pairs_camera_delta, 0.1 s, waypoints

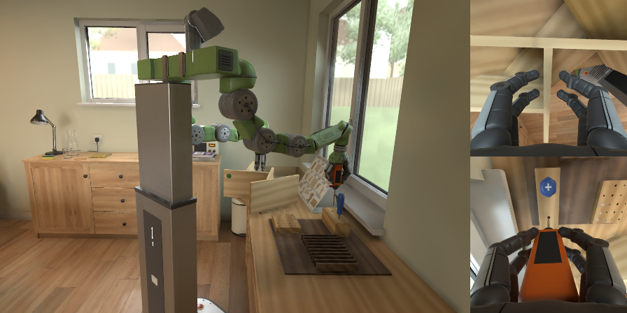R 504 119 1351, -2 97 26, -100 -2 -1, 29, tips 19 -22 145, 18 23 144, -18 26 146, -18 -25 146. L 156 70 1679, -1 98 21, -23 20 -95, 30, tips 18 23 146, 18 -23 147, -18 -23 147, -18 23 146. Base. Camera 1362, 1 -98 -20

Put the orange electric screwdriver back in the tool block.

R: position x=-1 y=+13 z=+3 rotation rx=+0.1 ry=-0.2 rz=-0.3 grip=-14 thumb thumb_x=+0 thumb_y=+35 thumb_z=-18 index index_x=+2 index_y=-49 index_z=-35 middle middle_x=+2 middle_y=-51 middle_z=-30 ring ring_x=+2 ring_y=+50 ring_z=-31 | L: position x=+0 y=+0 z=+0 rotation rx=-0.6 ry=+0.6 rz=+0.1 grip=+1 thumb thumb_x=+0 thumb_y=+0 thumb_z=+0 index index_x=+0 index_y=+0 index_z=+0 middle middle_x=+0 middle_y=+0 middle_z=+0 ring ring_x=+0 ring_y=+0 ring_z=+0 | base forward=+0 left=+0 turn_left=+0.0
